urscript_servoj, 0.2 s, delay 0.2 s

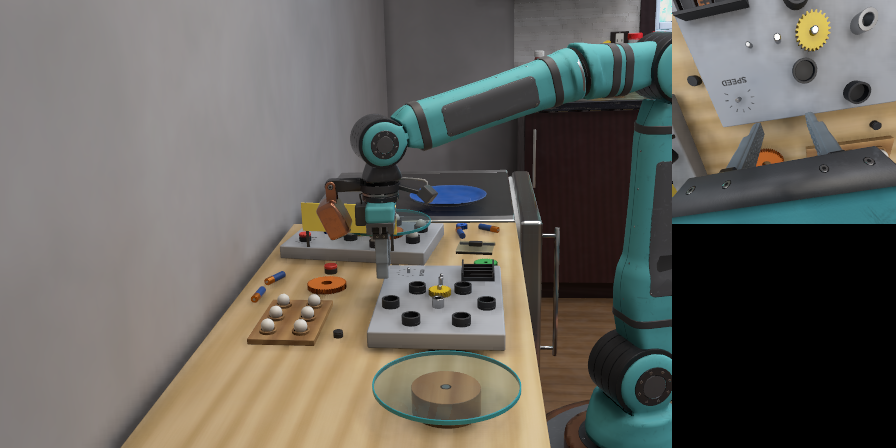R joints -30 -8 112 0 76 18, 498 250 926, 0 0 -100, -20 98 0, 59. Camera 142 1534 1392, 31 -91 -28, -95 -31 -6
servoj([-0.5176, -0.1472, 1.9539, 0.0023, 1.3318, 0.3119])
rq_move(119)

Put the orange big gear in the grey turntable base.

servoj([-0.3762, -0.0052, 1.8430, -0.0038, 1.2969, 0.1127])
rq_move(58)
